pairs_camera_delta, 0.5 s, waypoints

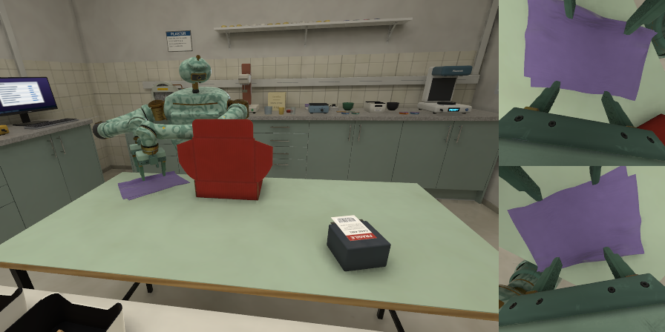R -496 6 1175, 12 97 22, -83 22 -51, 78. L -430 42 1082, -8 87 49, 83 -21 52, 78. Base. Camera 487, -2 -94 -35

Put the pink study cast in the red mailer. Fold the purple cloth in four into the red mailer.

R: position x=-5 y=+52 z=+33 rotation rx=-0.2 ry=-4.8 rz=-1.7 | L: position x=+4 y=+48 z=+38 rotation rx=-0.2 ry=-4.7 rz=-1.8 | base forward=+0 left=+0 turn_left=+0.0
